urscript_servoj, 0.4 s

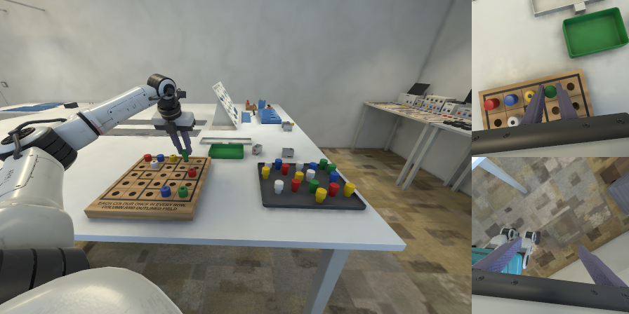R joints 2 139 25 95 -36 104 -158, 327 -339 275, 0 0 -100, 0 -100 0, 128. L joints 136 86 -118 82 -100 92 32, 436 643 78, 27 21 -94, 62 -79 0, 26. Torso joints 378. Base. Head 45 28. Camera 135 64 375, 63 62 -46, 70 -71 0
servoj([0.0426, 2.4320, 0.4308, 1.6515, -0.6337, 1.8215, -2.7518]) # right
rq_move(0) # right
servoj([2.3799, 1.4977, -2.0557, 1.4395, -1.7510, 1.6053, 0.5586]) # left
rq_move(203) # left
set_torso([0.378])
set_base([0.000, 0.000, 0.0000])
set_head([0.7792, 0.4833])

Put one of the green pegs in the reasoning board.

servoj([2.3538, 1.5139, -2.0630, 1.4568, -1.7545, 1.5719, 0.5693]) # left
rq_move(221) # left
